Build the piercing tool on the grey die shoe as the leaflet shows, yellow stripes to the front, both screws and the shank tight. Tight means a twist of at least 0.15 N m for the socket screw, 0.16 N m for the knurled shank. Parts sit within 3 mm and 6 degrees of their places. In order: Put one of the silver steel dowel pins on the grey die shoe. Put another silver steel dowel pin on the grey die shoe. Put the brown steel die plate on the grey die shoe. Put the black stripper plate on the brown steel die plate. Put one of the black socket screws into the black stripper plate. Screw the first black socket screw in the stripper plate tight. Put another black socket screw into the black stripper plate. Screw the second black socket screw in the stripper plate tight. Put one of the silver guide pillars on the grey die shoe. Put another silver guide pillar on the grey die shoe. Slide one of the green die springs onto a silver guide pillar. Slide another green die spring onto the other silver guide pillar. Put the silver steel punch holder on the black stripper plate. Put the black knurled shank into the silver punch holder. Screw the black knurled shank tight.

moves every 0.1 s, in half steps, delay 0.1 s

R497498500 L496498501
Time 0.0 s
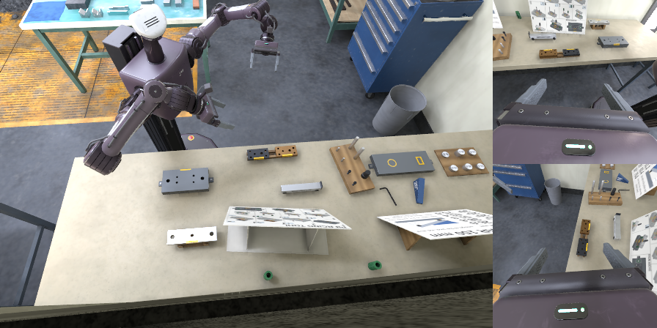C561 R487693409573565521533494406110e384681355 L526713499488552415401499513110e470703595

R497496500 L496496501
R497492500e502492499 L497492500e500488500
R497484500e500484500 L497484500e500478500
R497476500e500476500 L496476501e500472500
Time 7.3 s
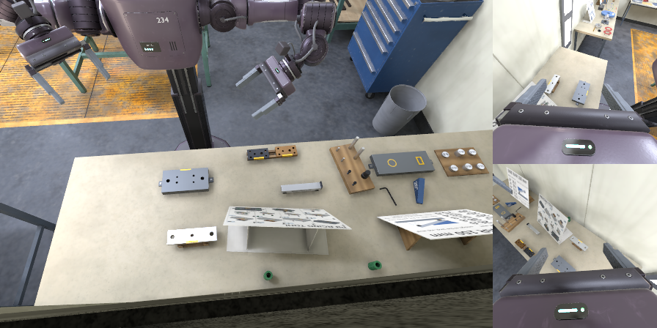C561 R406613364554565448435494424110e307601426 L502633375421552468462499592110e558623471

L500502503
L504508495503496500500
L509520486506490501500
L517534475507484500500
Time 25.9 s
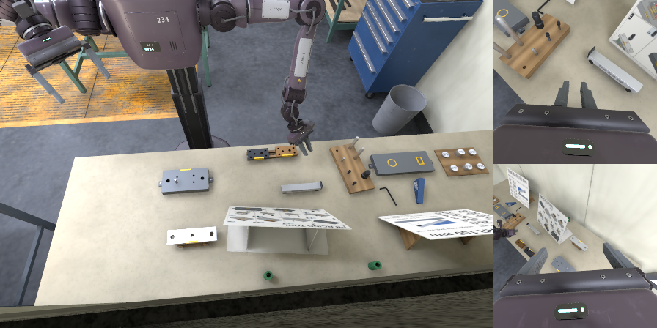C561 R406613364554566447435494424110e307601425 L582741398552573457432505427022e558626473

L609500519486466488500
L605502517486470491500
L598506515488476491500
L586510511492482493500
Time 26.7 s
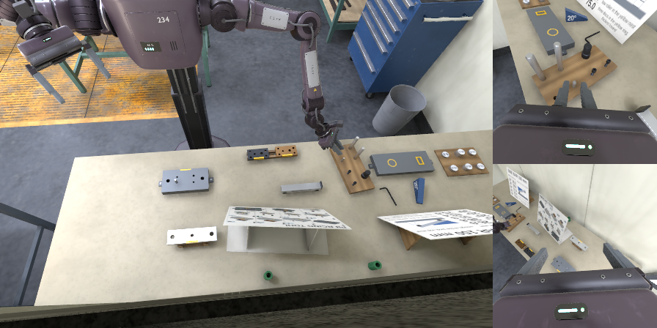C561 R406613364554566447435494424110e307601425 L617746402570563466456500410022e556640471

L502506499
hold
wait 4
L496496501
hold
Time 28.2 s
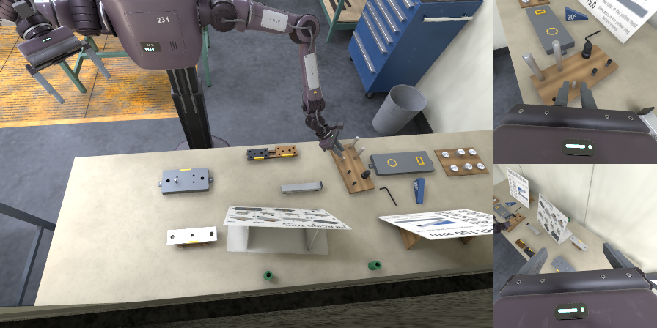C561 R406613364554565447435494424110e307601425 L618748401570563466456500410022e556643470

L520536490
L522540489
L518536491
L512524493
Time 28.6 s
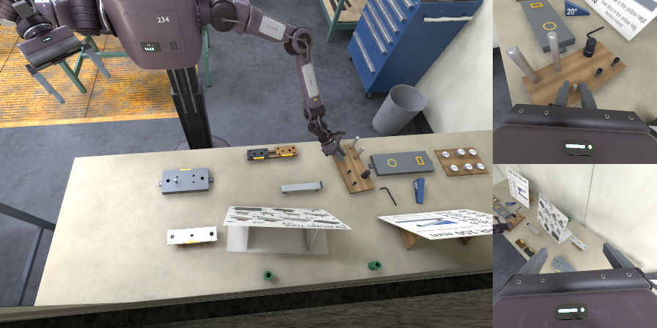C561 R406613364554566448435494424110e307601425 L623757398570563465456499410022e552654467

L505510496
hold
L498496504
L498498504500500500478
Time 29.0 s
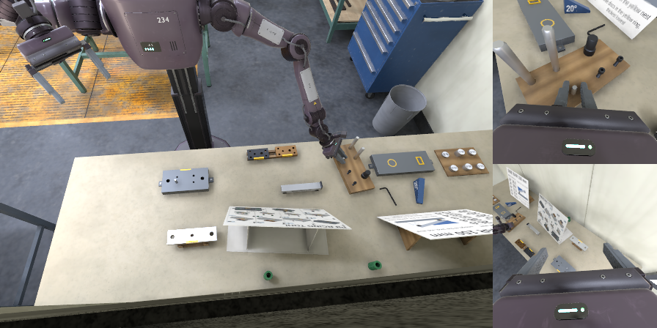C561 R406613364554566447435494424110e307601425 L624759398570562465456499410022e551656466

hold
hold
hold
hold
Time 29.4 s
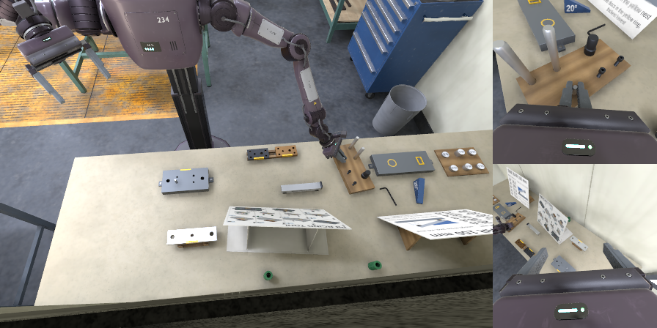C561 R406613364554566447435494424110e307601425 L624759398570563465456499410009e551656466

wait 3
L500484503
L498472501
L497466502
L490466500500502500500
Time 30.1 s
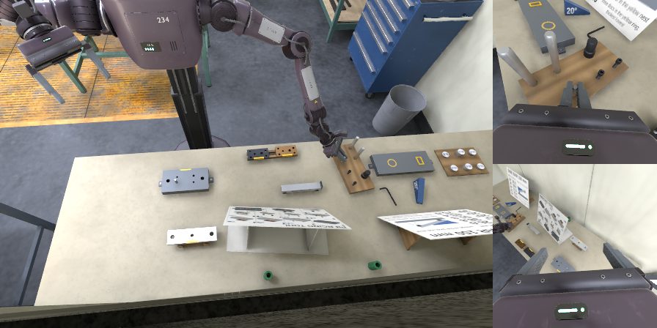C561 R406613364554566447435494424110e307601425 L624756398570563465456499410009e553652467

L469464498500504500500
L444466494503506500500
L418472491505514504500
L399476488508522507500
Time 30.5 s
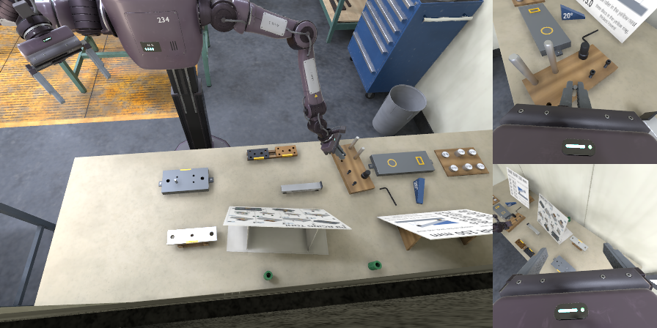C561 R406613364554566447435493424110e307601425 L615749397568563463452500412009e556642470

L389482488509528508500
L386484485509530508500
L384488484509532508500
L385492486508534507500
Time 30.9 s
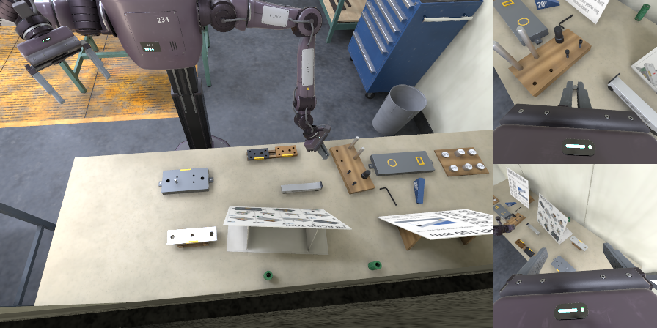C561 R406613364554566447435494424110e307601425 L591745393555570455435502424009e557633472

L385494486508534507500
L384492484505534506500
L382492485505534506500
L383494487504536505500
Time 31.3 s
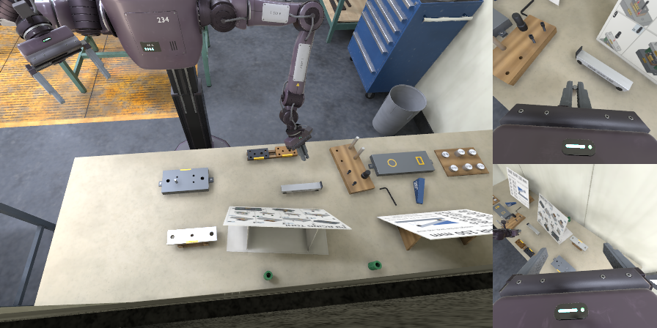C561 R406613364554566447435494424110e307601425 L566744390539575446418502443009e557630472

L385494486502536506500
L383496487502534506500
L382494485501534504500
L383494487498536504500
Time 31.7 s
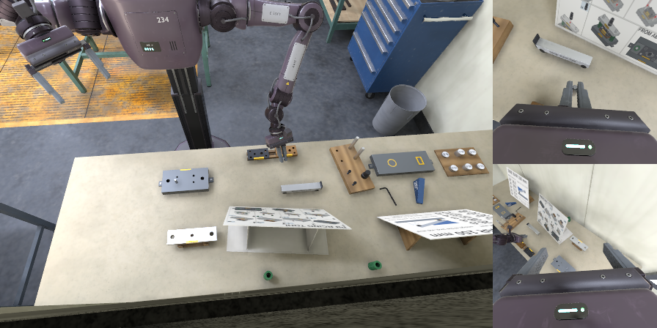C561 R406613364554566447435494424110e307601425 L537743386519577439404500471009e557633472

L384496489498536504500
L384498489497534502500
L383496487495534504500
L383498487495534504500e489546486
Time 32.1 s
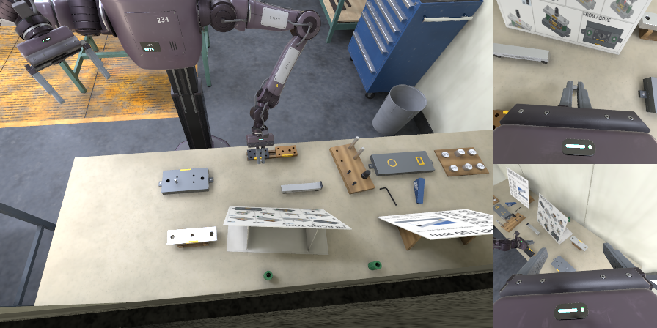C561 R406613364554566447435494424110e307601425 L512742383500576435400497497009e556641471

L382498488492534503500
L384498489492534503500
L386500490492534503500
L386500490490534503500
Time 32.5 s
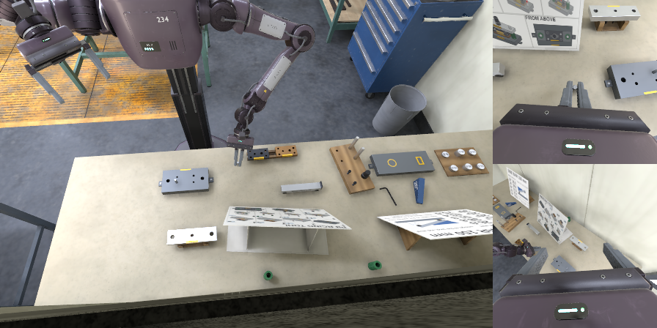C561 R406613364554566447435494425110e307601425 L489742380484573434402496520009e552653468

L384502491488534504500
L386504490488532504500
L386508490490530503500
L390510489488528501500
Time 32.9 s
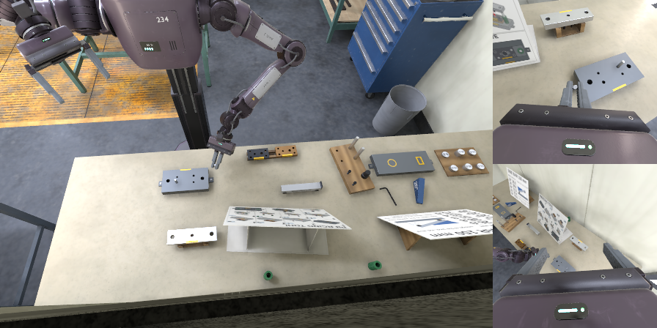C561 R405613364554565447435494425110e307601425 L464743377465567434410497544009e544667463

L405514493491520502500
L425518496494510502500
L453522497497506502500
L477524499
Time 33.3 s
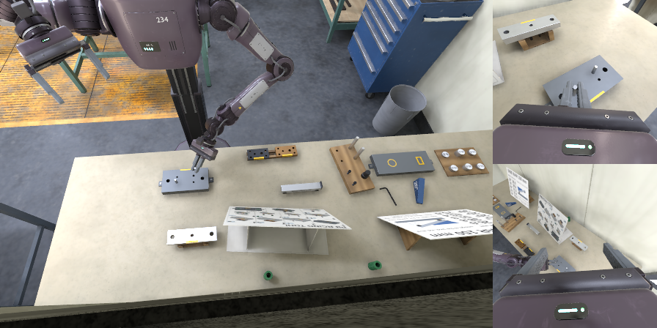C561 R405613364554566448435494425110e307601425 L444747375456562435417499555008e535677458

L492520503
L501512504
L502506503
hold
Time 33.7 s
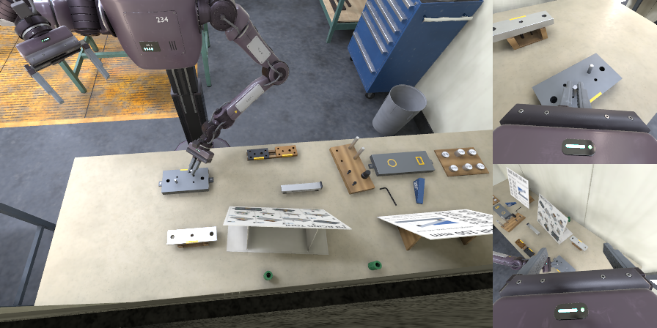C561 R405613364554565447435494424110e307601425 L443751375455562436417498556008e534678458

hold
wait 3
L503500500
hold
hold
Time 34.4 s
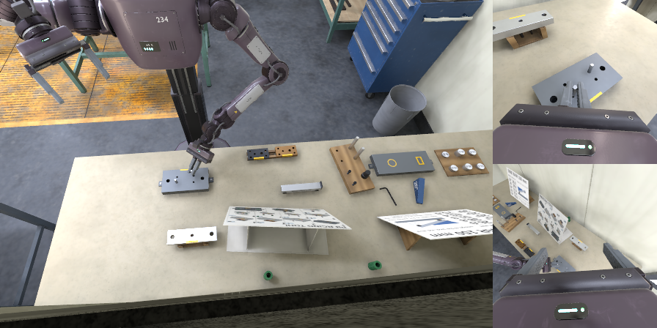C561 R405613364554565447435494424110e307601425 L443751375455562436417498556008e534678458

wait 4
L501500504499500498500
L502504503498500497500
L501506502
L501508502
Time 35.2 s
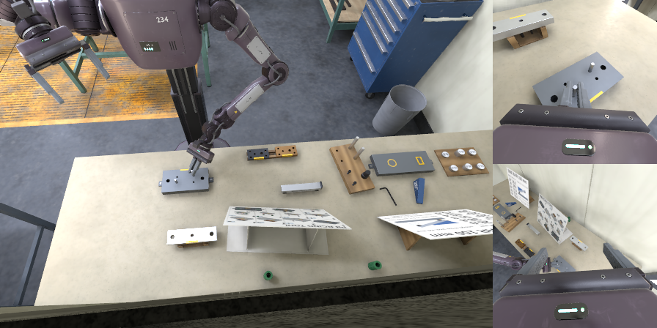C561 R405613364554565447435494424110e307601425 L443752375456562435417500556008e533679458

L500508503
L500510503
L501510502
L500510503
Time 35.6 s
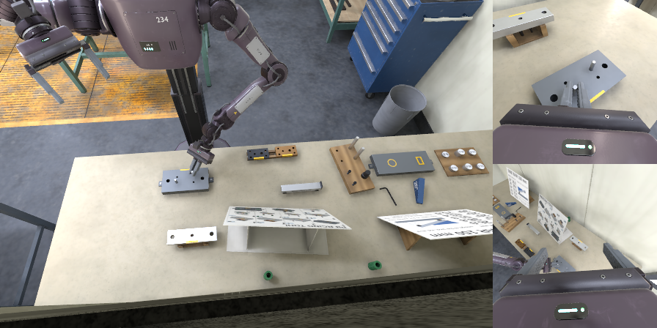C561 R405613364554565447435494424110e307601425 L443754375456562435417500556009e532680458

L500510503
L500510503
L500506503
hold
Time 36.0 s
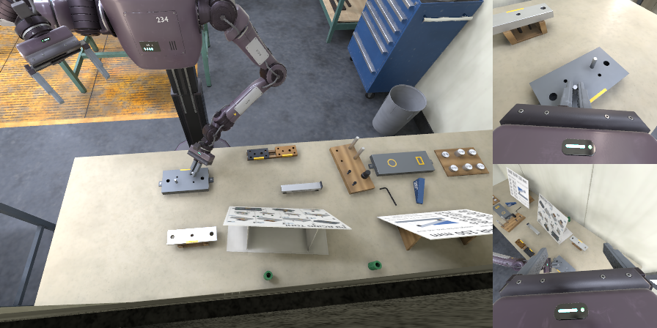C561 R405613364554565447435494424110e307601425 L443756375456562435417500556009e532680458

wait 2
L500500503500500500513
hold
L500498503
hold
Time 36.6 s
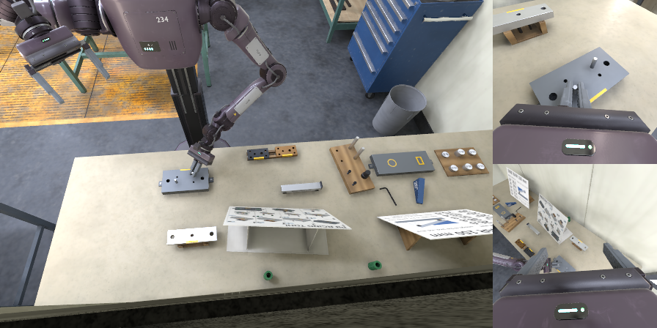C561 R405613364554565448435494424110e307601425 L443756375456562435417500556010e532680458

L501498502
hold
hold
hold
L510488513
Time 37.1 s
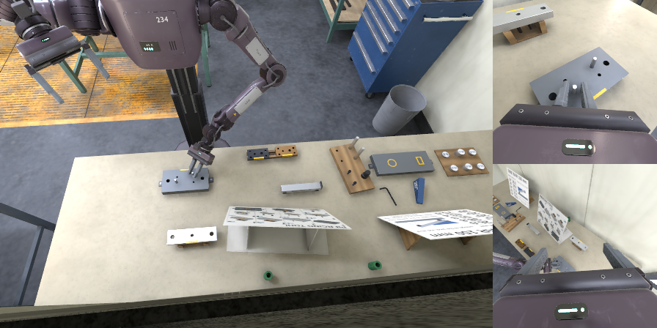C561 R405613364554565447435494424110e307601425 L443756375456562435417500556022e532680458

L518476524
L525470534501500502500
L534468539505496504500
L557470540516486508500
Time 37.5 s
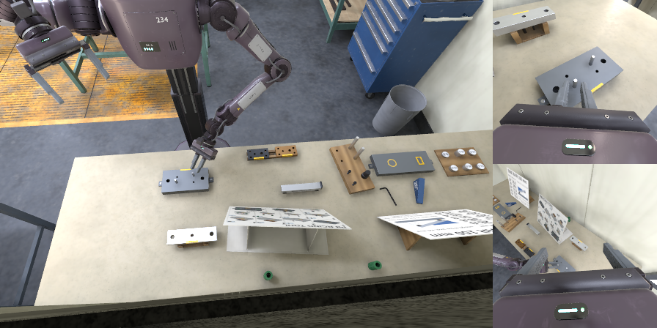C561 R405613364554565447435494424110e307601425 L448750381456563435416498555022e538674462

L579474539528476514540
L592478536538464521540
L601484535545454524540
L604486533547450523540
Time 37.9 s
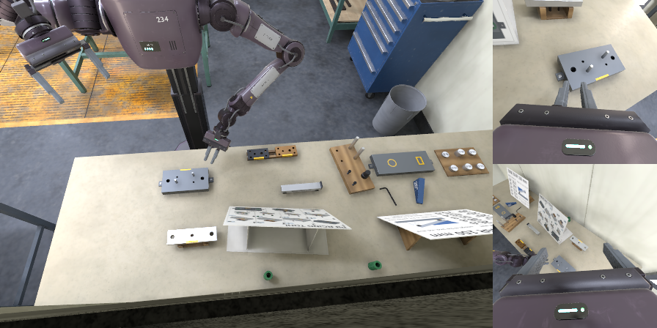C561 R406613364554565447435494424110e307601425 L471745390463575445407471522041e550658468

L605488531548446521540
L608490532547442520527
L610492531545440517500
L609494529544438512500
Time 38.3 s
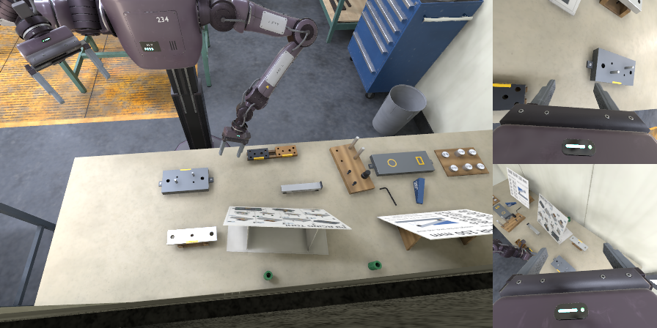C561 R406613364554565447435494424110e307601425 L492743396472586458412459475075e556640470

L609494529542438509500
L610494528539436509500
L609496529536434505500
L610496528536432501500
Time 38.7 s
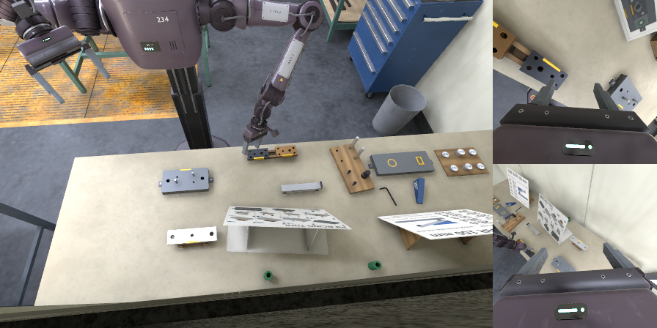C561 R406613364554565447435494424110e307601425 L519742403484596476444471422075e558629471

L609498529534432499500
L609502529530430497500
L606506529527432493500
L601510525523442491500
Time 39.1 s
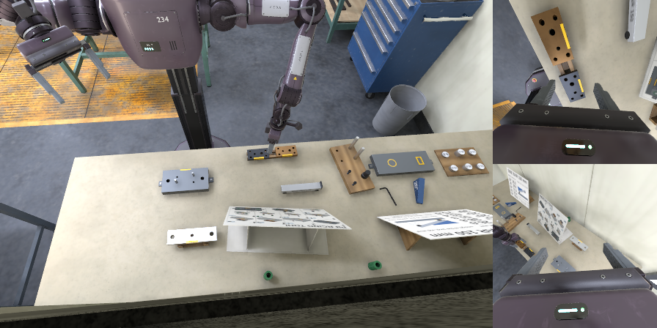C561 R406613364554565447435494424110e307601425 L540743408494599491486490402075e558627471

L587516523518454491500
L559526516512470493500
L534530509505484496500
L514526505
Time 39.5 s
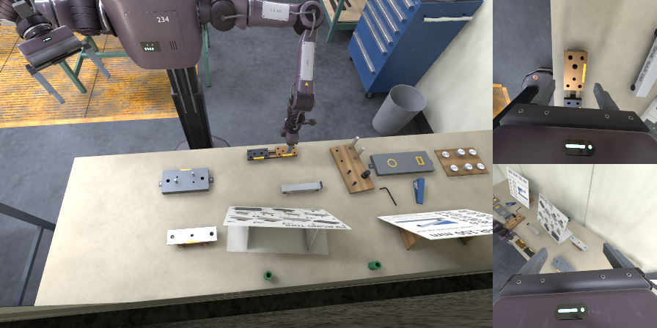C561 R406613364554566448435494424110e307601425 L555749412499600500511500401075e557632470

L501520504
L498510504
hold
hold
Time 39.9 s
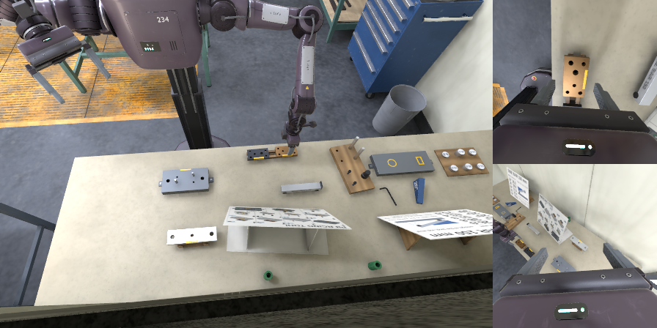C561 R406613364554566447435494424110e307601425 L555751412500600500511500401075e557634470

hold
hold
L496498501
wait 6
L497512502502498499500
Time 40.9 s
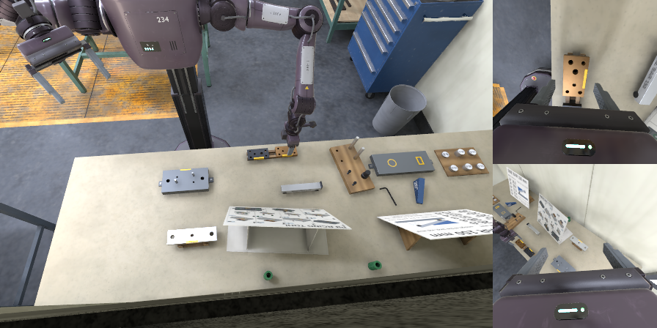C561 R406613364554566447435494424110e307601425 L555751412500600500511500401075e557634470

L497528502
L498540501
L500544503
L498538504
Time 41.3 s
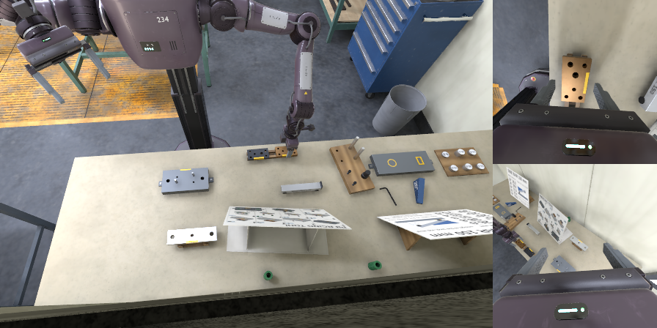C561 R406613364554566447435494424110e307601425 L555760412500600501512501401075e556641468

L498526501
L498512501
hold
hold
